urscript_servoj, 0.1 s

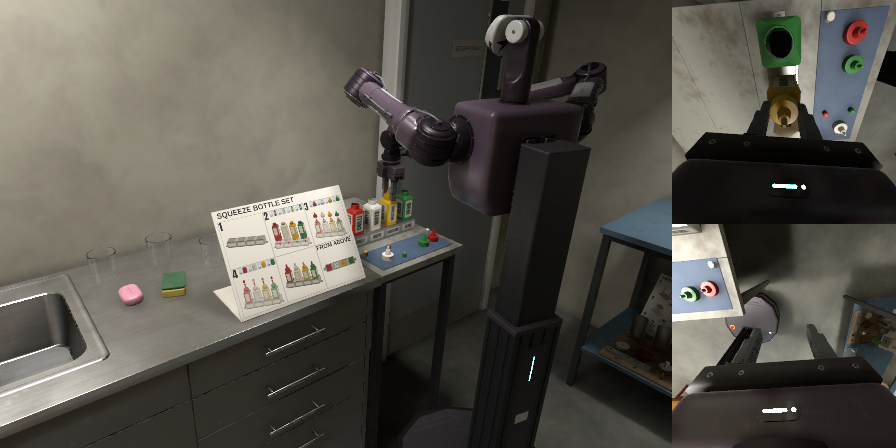R joints 130 53 -132 124 -71 14 -41, 402 -240 207, 0 0 -100, 26 -97 0, 64. L joints 112 15 -128 89 -59 22 -102, 521 89 151, -1 0 -100, -99 -10 1, 38. Torso joints 872. Base. Camera -947 912 751, 85 -36 -39, -38 -92 1
servoj([2.2674, 0.9277, -2.2960, 2.1612, -1.2359, 0.2506, -0.7077]) # right
rq_move(106) # right
servoj([1.9589, 0.2668, -2.2357, 1.5482, -1.0252, 0.3898, -1.7760]) # left
rq_move(167) # left
set_torso([0.872])
set_base([0.000, 0.000, 0.0000])

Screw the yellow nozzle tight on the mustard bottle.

servoj([2.2648, 0.9271, -2.2970, 2.1604, -1.2338, 0.2480, -0.7079]) # right
servoj([1.9569, 0.2706, -2.2337, 1.5540, -1.0220, 0.3753, -2.1021]) # left
rq_move(191) # left
set_torso([0.873])
